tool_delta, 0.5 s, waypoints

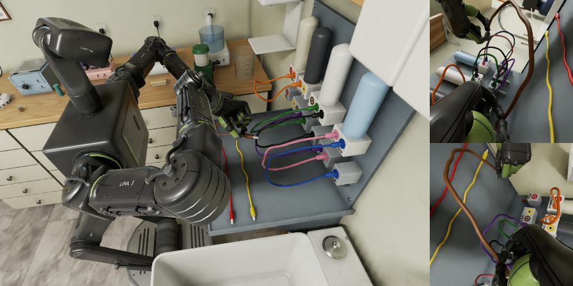R 43 480 483, 50 72 -48, 41 29 87, 0, tips 18 36 106, 19 52 108, 6 45 63, -11 43 56, -22 42 51. L 37 593 702, 71 69 -14, -34 51 79, 0, tips 18 -36 106, 20 -51 108, 7 -45 62, -10 -43 56, -22 -42 51. Base. Camera 676, -7 72 69, 100 9 0

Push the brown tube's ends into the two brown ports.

R487523482491497484501t501509495i502491495m500500500r500500500l501500501 L498487500520506497500t500490495i502510493r500500500l500500500 B500500500
